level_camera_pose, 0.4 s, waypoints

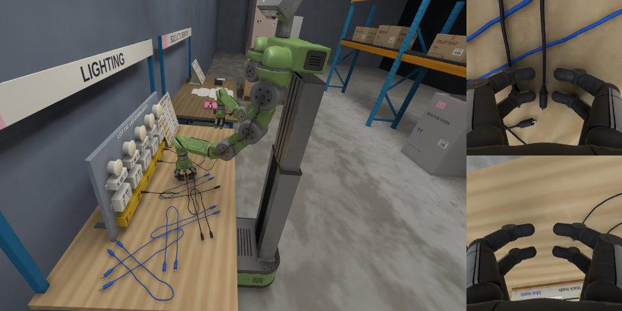R -32 718 1499, 0 100 0, -18 0 -98, 22, tips 18 -19 131, 18 19 131, -18 19 131, -18 -20 131. L -200 856 1042, 11 99 2, -97 12 -22, 23, tips 19 19 131, 18 -19 131, -18 -19 131, -18 19 131. Base. Camera 1636, 5 54 84, 100 -10 0
R492679625500600500482500402022t500500500i500500500m500500500r500500500 L450714510511599502403512478023t500500500i500500500m500500500r500500500 B500500500

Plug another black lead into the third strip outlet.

Rm500501500 L450714510511599502403511478015t500496500i500505500m500505500r500495500
